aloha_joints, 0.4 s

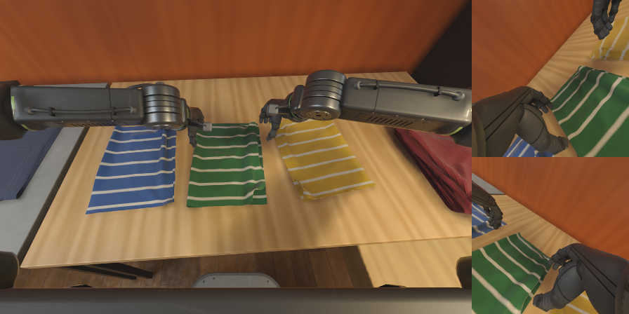R joints 91 48 -95 121 58 -60 78, 499 -82 937, -5 25 -97, 99 15 -1, 54, tips 12 6 104, 18 72 105, 3 72 105, -11 73 102, -23 75 92. L joints 96 44 -104 122 51 -69 80, 499 109 912, 0 0 -100, -99 12 0, 54, tips 13 -6 104, 18 -73 105, 3 -72 105, -11 -73 102, -23 -75 92. Torso joints 667. Base. Head 0 54. Camera 127 0 1327, 58 0 -81, 0 -100 0
[1.677, 0.775, -1.820, 2.123, 0.897, -1.208, 1.401, 0.67, 0.013, -0.006, 0.104, 0.018, -0.073, 0.105, 0.003, -0.072, 0.105, -0.011, -0.073, 0.102, -0.023, -0.075, 0.092, 1.587, 0.846, -1.656, 2.107, 1.010, -1.050, 1.358, 0.66, 0.012, 0.006, 0.104, 0.018, 0.072, 0.105, 0.003, 0.072, 0.105, -0.011, 0.073, 0.102, -0.023, 0.075, 0.092, 0.667, 0.000, 0.000, 0.000, -0.001, 0.950]

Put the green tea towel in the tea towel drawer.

[1.662, 0.778, -1.804, 2.123, 0.893, -1.215, 1.394, 0.67, 0.013, -0.006, 0.104, 0.018, -0.072, 0.105, 0.003, -0.072, 0.105, -0.010, -0.072, 0.102, -0.023, -0.075, 0.092, 1.814, 0.723, -1.885, 2.073, 1.022, -1.124, 1.393, 0.67, 0.012, 0.007, 0.104, 0.018, 0.072, 0.105, 0.003, 0.072, 0.105, -0.011, 0.073, 0.102, -0.023, 0.075, 0.092, 0.668, 0.000, 0.000, 0.000, -0.002, 0.949]
